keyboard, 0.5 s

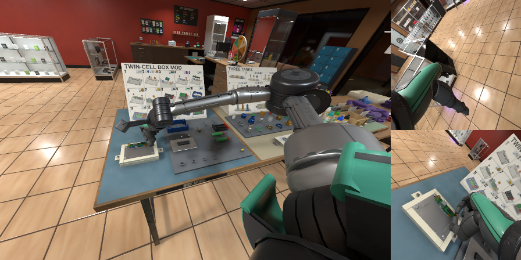R -157 365 397, -4 100 4, -61 -5 79, 1, tips 19 35 105, 18 58 108, 7 44 72, -10 41 65, -21 40 59. L -543 102 -3, 0 100 0, 95 0 -31, 96, tips 15 12 123, 21 -106 124, 4 -106 125, -13 -107 122, -28 -104 102. Base. Head -40 30. Camera 400, 5 59 81, 100 -9 0

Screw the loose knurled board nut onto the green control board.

R> r1 x1 thumb -13 2 1 index 9 -5 -1
